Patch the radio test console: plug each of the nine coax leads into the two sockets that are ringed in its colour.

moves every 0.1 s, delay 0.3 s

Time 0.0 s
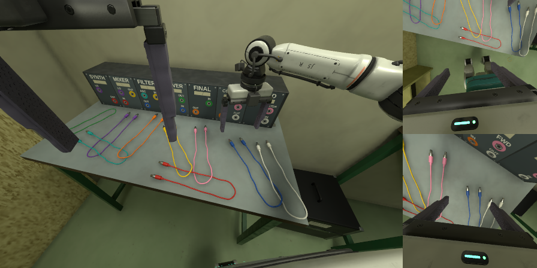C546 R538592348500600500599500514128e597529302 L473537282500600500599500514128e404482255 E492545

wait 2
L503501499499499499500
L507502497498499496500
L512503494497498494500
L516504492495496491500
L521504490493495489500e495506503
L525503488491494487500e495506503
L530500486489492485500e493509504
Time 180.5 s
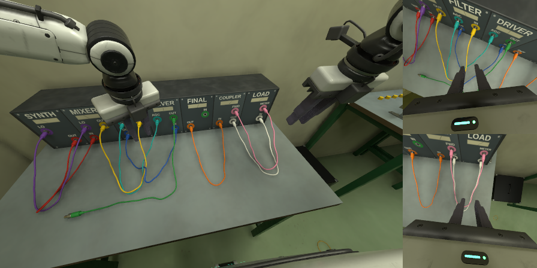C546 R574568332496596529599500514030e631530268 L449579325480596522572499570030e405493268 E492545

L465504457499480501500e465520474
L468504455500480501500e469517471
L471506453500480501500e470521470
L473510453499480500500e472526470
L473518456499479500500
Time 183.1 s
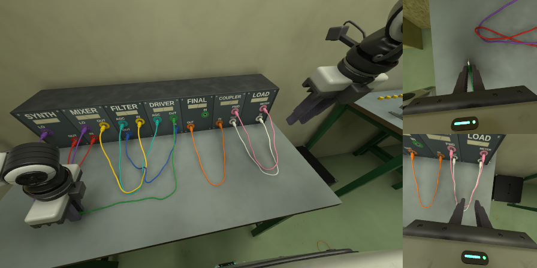C546 R574568332496596529599500514030e631530268 L406618278472596493473499596013e369530239 E492545

L512461510499525500500
L517462514500527500500
L522466517500527500500e509479513
L526471520499527500500
L530477523500527500500
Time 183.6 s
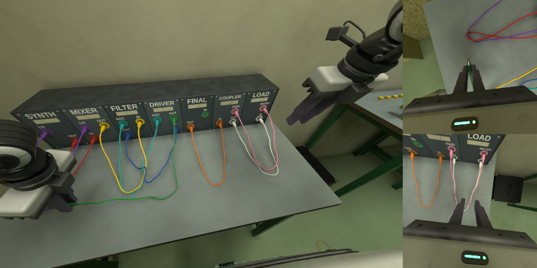C546 R574568332496596529599500514030e631530268 L409601281471596500498500600013e369526237 E492545

L533482525500527500500
L535486525500526500500
L536489526500526500500
L536492526500527499500e518489522
L536495526500527499500
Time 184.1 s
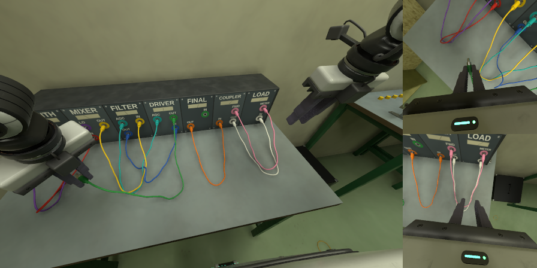C546 R574568332496596529599500514030e631530268 L424586293474596514548500587013e375515248 E492545

L532497523501523499500
L527499518501519499500
L517499511501512500500
L507499505501505500500
L501500501
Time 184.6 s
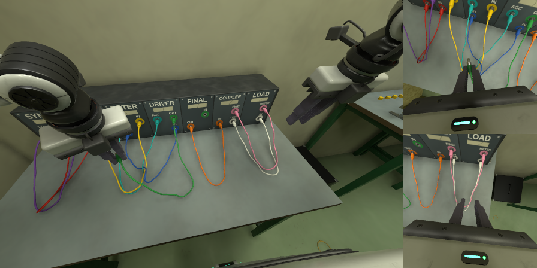C546 R574568332496596529599500514030e631530268 L443582307484596524584500554013e385510261 E492545

hold
hold
hold
B500500498
B500500487
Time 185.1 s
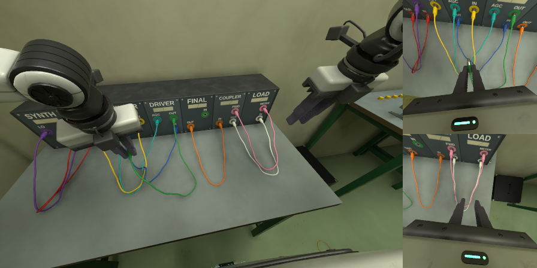C546 R574568332496596529599500514030e631530268 L448582310487595527590500544013e387511264 E492545

B500500470
B500500456
R502500499 B500500450
L501500500 B500500455
B500500469
hold
